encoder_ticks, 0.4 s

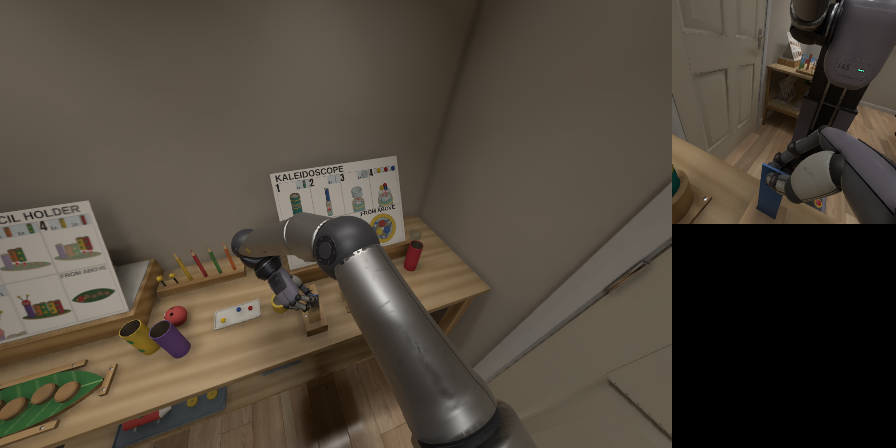R joints 113 -6 34 64 147 108 54, 444 -71 147, -1 -60 -80, -100 1 0, 0, tips 13 32 104, 19 43 105, 4 43 105, -9 34 50. Torso joints 735. Base. Head -19 39. Camera 133 -28 638, 73 -25 -64, -32 -95 0
3339,1977,2438,2777,3726,3279,2661,0,13,32,104,19,43,105,4,43,105,-9,34,50,735,0,0,2048,1835,2496

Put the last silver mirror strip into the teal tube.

3444,1993,2470,2851,3674,3323,2579,0,14,41,101,18,39,103,5,39,103,-9,35,49,735,0,0,2048,1835,2496
